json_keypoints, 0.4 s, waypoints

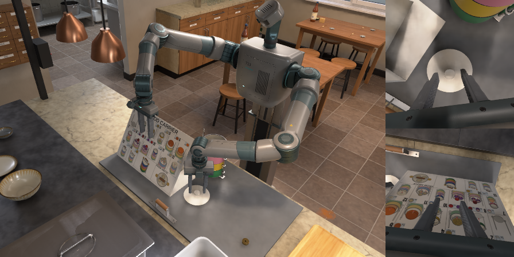R 702 -199 250, 0 0 -100, 1 -100 0, 49. L 654 95 53, 0 0 -100, -71 70 0, 54. Base. Camera 1393 709 1102, -60 -54 -59, -69 72 4
{"right": {"points": [702.7, -199.1, 369.7, 701.8, -164.6, 249.7, 702.5, -233.3, 249.6]}, "left": {"points": [654.8, 95.4, 173.0, 628.1, 121.4, 53.1, 680.9, 69.5, 53.0]}, "base": [0.0, 0.0, 0.000]}

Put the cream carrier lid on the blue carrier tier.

{"right": {"points": [701.5, -198.6, 369.8, 701.7, -164.6, 249.7, 702.4, -233.4, 249.9]}, "left": {"points": [654.7, 95.5, 161.2, 628.3, 121.3, 41.1, 681.3, 69.7, 41.2]}, "base": [-0.1, 0.4, 0.000]}
